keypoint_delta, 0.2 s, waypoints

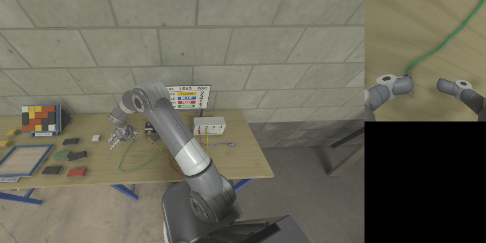R -407 781 501, -14 99 8, -87 -8 -48, 33, tips 0 -29 158, 30 125 157, 0 27 160, -30 124 157. Base. Camera 833, 0 75 66, 100 0 0

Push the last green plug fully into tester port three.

R507511537496500500504501487t500500500i500500500m500500500r500500500 B500500500
